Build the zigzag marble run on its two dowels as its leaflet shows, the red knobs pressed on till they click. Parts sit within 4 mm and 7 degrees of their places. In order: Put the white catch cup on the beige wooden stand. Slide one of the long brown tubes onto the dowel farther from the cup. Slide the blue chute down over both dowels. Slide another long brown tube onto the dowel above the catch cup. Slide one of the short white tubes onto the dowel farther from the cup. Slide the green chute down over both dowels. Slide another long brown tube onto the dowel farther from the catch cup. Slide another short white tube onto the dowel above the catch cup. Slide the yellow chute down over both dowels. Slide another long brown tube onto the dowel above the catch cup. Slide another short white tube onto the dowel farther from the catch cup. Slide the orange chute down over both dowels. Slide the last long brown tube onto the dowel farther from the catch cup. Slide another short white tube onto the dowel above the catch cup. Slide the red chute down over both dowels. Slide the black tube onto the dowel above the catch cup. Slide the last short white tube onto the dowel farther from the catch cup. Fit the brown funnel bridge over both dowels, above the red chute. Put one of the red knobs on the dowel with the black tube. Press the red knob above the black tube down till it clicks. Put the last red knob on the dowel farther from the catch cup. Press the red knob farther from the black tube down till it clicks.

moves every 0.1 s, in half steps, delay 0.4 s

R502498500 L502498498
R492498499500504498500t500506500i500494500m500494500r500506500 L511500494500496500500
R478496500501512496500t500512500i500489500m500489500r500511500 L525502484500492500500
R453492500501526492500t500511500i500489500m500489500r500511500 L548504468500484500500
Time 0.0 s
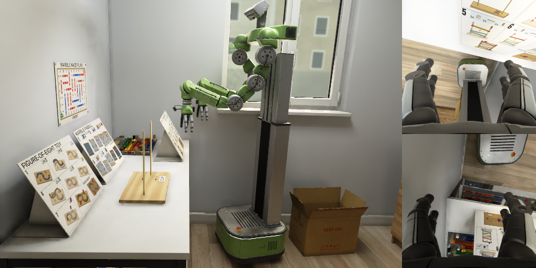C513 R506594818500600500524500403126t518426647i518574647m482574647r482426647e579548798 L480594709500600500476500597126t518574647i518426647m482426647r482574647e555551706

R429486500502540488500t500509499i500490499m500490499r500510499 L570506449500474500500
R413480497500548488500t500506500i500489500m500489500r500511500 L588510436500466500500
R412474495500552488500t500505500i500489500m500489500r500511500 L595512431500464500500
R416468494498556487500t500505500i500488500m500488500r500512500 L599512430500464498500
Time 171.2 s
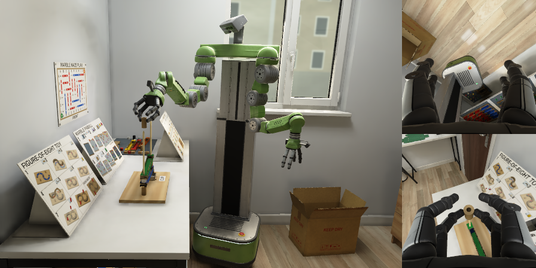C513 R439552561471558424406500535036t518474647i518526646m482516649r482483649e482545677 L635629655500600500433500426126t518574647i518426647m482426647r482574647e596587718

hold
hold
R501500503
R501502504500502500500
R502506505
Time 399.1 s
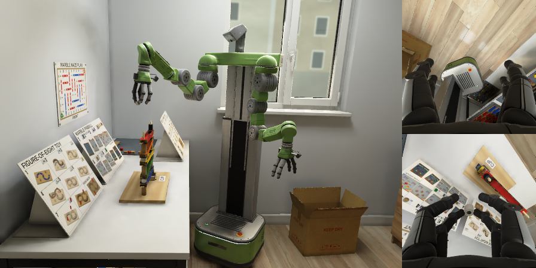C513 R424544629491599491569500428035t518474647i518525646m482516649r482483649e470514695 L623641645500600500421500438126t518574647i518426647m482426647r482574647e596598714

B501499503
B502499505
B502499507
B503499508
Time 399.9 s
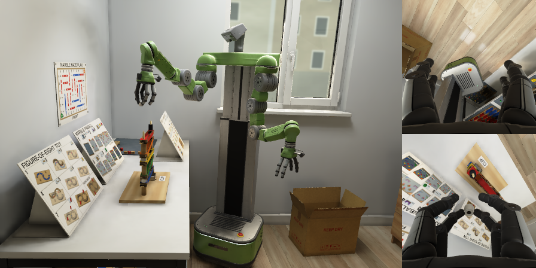C513 R429544620491599490573500432035t518474647i518525646m482516649r482483649e472514686 L627641647500600500425500434126t518574647i518426647m482426647r482574647e595598714

B504498514
B505498515
B506498516
B506498517
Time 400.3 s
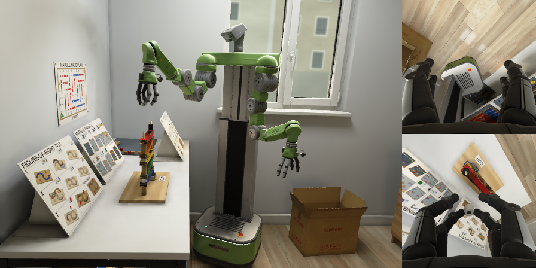C513 R432543615491599490575500434035t518474647i518525646m482516649r482483649e472514682 L629640648500600500427500432126t518574647i518426647m482426647r482574647e595598714

B506498517
B506498518
B506498518
B506498518
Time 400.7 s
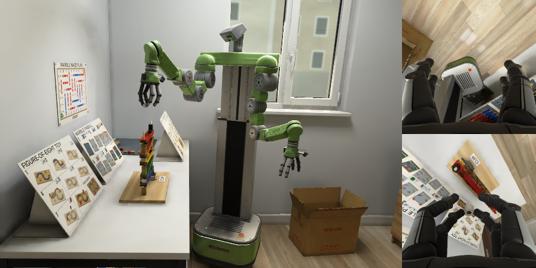C513 R437543607492599489578500437035t518474647i518525646m482516649r482483649e474514677 L632640649500600500430500428126t518574647i518426647m482426647r482574647e595598713

B506498518
B506498518
B506498518
B506498518
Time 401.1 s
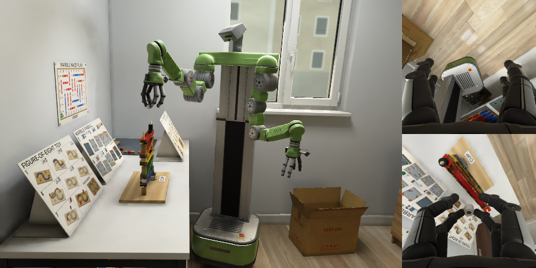C513 R442544599492599489581500442035t518474647i518525646m482516649r482483649e476514670 L635640651500600500434500425126t518574647i518426647m482426647r482574647e595598713

B506498517
B505499517
B505499516
B505498515
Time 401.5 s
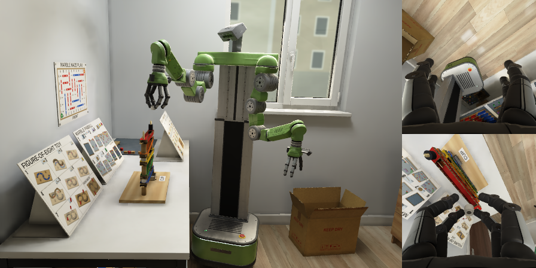C513 R448544590493599489584500446035t518474647i518525646m482516649r482483649e478514664 L638640653500600500438500421126t518574647i518426647m482426647r482574647e594598713

B505498514
B504499513
B504499512
B504499511
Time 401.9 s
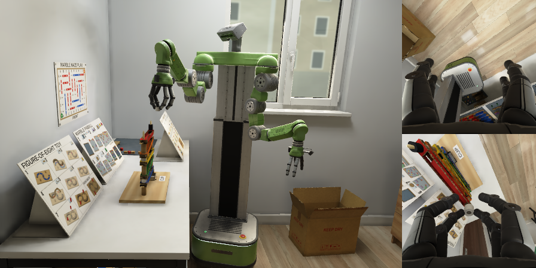C513 R454544583494599488587500450035t518474647i518525646m482516649r482483649e480514658 L641640655500600500442500418126t518574647i518426647m482426647r482574647e594598713

B503499510
B502499508
B502499506
B502499505
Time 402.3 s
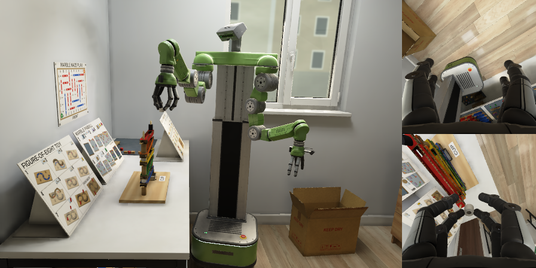C513 R459544578494599488589500454035t518474647i518525646m482516649r482483649e483514653 L643640657500600500445500416126t518574647i518426647m482426647r482574647e594598713

B501499504
hold
hold
hold
